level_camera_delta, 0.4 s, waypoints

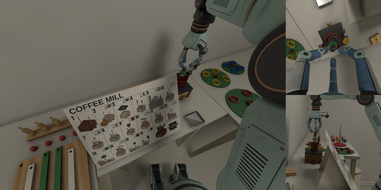R 213 325 451, 0 100 -1, -90 0 44, 31, tips 0 -24 146, 20 12 146, -21 11 146. Camera 557, 0 79 61, 100 0 0

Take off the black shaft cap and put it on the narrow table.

R499516499500522500501t500500500i500500500m499500500
